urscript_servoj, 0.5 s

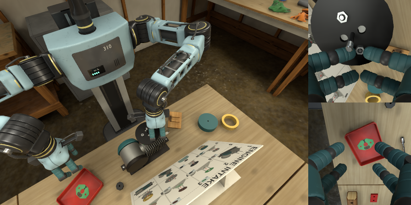R joints 120 67 -109 118 104 -92 49, 411 -266 216, 0 0 -100, 100 0 0, 41, tips 18 -29 131, 19 29 131, -19 28 131, -19 -29 131. L joints 100 24 -95 96 99 -88 45, 455 43 179, 0 0 -100, -89 45 0, 8, tips 19 12 109, 19 -12 109, -19 -9 108, -19 9 108. Torso joints 653. Base. Camera 706 -87 723, -54 28 -79, 54 84 -7
servoj([2.0859, 1.1695, -1.8976, 2.0589, 1.8136, -1.6093, 0.8623]) # right
rq_move(160) # right
set_thumb([0.018, -0.029, 0.131]) # right
set_index([0.019, 0.029, 0.131]) # right
set_middle([-0.019, 0.028, 0.131]) # right
set_ring([-0.019, -0.029, 0.131]) # right
servoj([1.7537, 0.4208, -1.6626, 1.6752, 1.7341, -1.5365, 0.7807]) # left
rq_move(237) # left
set_thumb([0.019, 0.012, 0.109]) # left
set_index([0.019, -0.012, 0.109]) # left
set_middle([-0.019, -0.009, 0.108]) # left
set_ring([-0.019, 0.009, 0.108]) # left
set_torso([0.653])
set_base([0.000, 0.000, 0.0000])

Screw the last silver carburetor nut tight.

servoj([2.0847, 1.1701, -1.8987, 2.0598, 1.8117, -1.6075, 0.8625]) # right
set_middle([-0.019, 0.029, 0.131]) # right
servoj([1.8159, 0.4289, -1.7196, 1.7597, 1.7841, -1.4876, 2.1492]) # left
rq_move(240) # left
set_middle([-0.019, -0.011, 0.109]) # left
set_ring([-0.019, 0.011, 0.109]) # left
set_torso([0.654])
set_base([0.000, 0.000, 0.0001])
